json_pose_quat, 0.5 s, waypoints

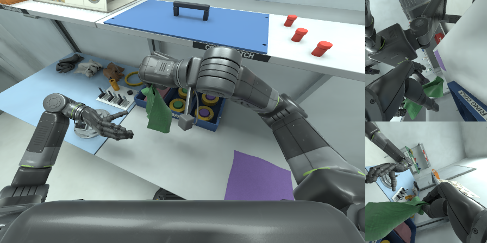R 385 95 326, 56 31 -77, 11 89 44, 0, tips 14 42 123, 22 51 126, 3 50 127, -12 47 122, -27 49 109. L 338 219 173, 36 -88 -32, 92 39 -1, 96, tips 15 12 123, 21 -106 124, 4 -106 125, -13 -107 122, -27 -102 103. Base. Head 0 54. Camera 81 2 576, 55 0 -83, 0 -100 0
{"right": {"position": [0.385, 0.095, 0.326], "rotation": [0.276, 0.119, 0.933, 0.200], "gripper": 0.000, "thumb": [0.014, 0.042, 0.123], "index": [0.022, 0.051, 0.126], "middle": [0.003, 0.050, 0.127], "ring": [-0.012, 0.047, 0.122], "little": [-0.027, 0.049, 0.109]}, "left": {"position": [0.338, 0.219, 0.173], "rotation": [0.485, 0.448, 0.677, -0.326], "gripper": 0.096, "thumb": [0.015, 0.012, 0.123], "index": [0.021, -0.106, 0.124], "middle": [0.004, -0.106, 0.125], "ring": [-0.013, -0.107, 0.122], "little": [-0.027, -0.102, 0.103]}, "base": [0.000, 0.000, 0.000], "head": [0.000, 0.948]}

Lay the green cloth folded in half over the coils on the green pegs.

{"right": {"thumb": [0.024, 0.092, 0.086], "index": [0.017, 0.018, 0.106], "middle": [0.006, 0.030, 0.115], "ring": [-0.012, 0.046, 0.122]}, "left": {"position": [0.349, 0.211, 0.186], "rotation": [0.473, 0.501, 0.615, -0.384], "index": [0.021, -0.106, 0.125], "little": [-0.028, -0.104, 0.102]}, "head": [-0.001, 0.948]}
